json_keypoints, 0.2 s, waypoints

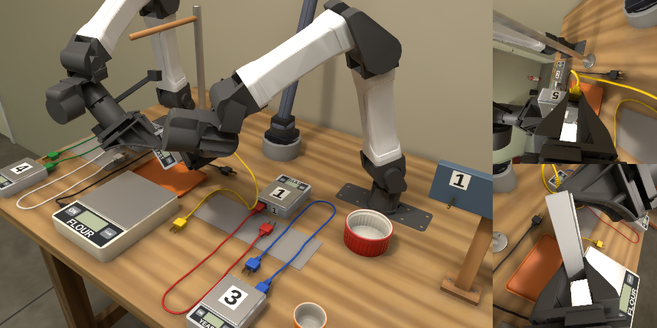R 298 -124 121, -12 68 -72, 73 55 41, 25. L 228 -39 142, -42 -76 -50, -3 56 -83, 19. Camera 818 483 576, -68 -49 -55, -59 81 0
{"right": {"points": [312.5, -206.5, 207.8, 281.8, -136.8, 112.4, 314.3, -112.1, 130.5]}, "left": {"points": [278.4, 52.2, 201.5, 227.2, -27.6, 125.4, 228.3, -49.5, 157.7]}}

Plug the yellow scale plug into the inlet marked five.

{"right": {"points": [312.4, -206.7, 207.3, 285.5, -134.9, 113.4, 310.6, -115.6, 127.3]}, "left": {"points": [278.1, 51.8, 199.6, 227.1, -31.1, 128.0, 228.2, -47.4, 152.0]}}
